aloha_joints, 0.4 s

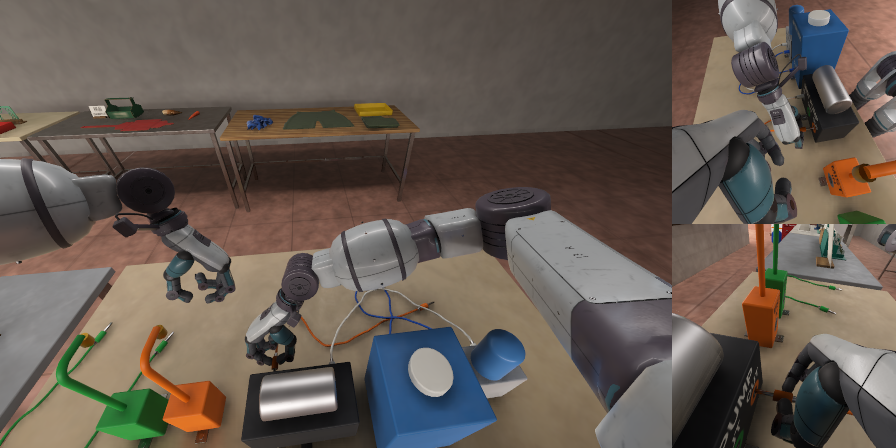R joints 84 26 -108 111 88 -45 7, 376 114 885, -40 -14 -90, 13 97 -21, 2, tips 25 41 133, 27 72 136, 9 56 81. L joints 108 63 -109 118 110 -74 -22, 448 257 1075, -40 32 -86, -14 90 41, 10, tips 24 -37 133, 26 -80 135, 9 -54 93. Torso joints 558. Base. Camera 126 -10 1547, 75 -9 -65, -11 -99 0
[1.887, 1.104, -1.906, 2.053, 1.925, -1.287, -0.389, 0.08, 0.024, -0.037, 0.133, 0.026, -0.080, 0.135, 0.009, -0.054, 0.093, 1.471, 0.451, -1.884, 1.932, 1.531, -0.790, 0.118, 0.02, 0.025, 0.041, 0.133, 0.027, 0.072, 0.136, 0.009, 0.056, 0.081, 0.558, 0.000, 0.000, 0.000]

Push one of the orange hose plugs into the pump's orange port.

[1.887, 1.104, -1.906, 2.053, 1.925, -1.287, -0.389, 0.08, 0.024, -0.037, 0.133, 0.026, -0.080, 0.135, 0.009, -0.054, 0.092, 1.467, 0.454, -1.884, 1.942, 1.529, -0.789, 0.126, 0.00, 0.026, 0.044, 0.132, 0.028, 0.069, 0.135, 0.009, 0.056, 0.081, 0.558, 0.000, 0.000, 0.000]
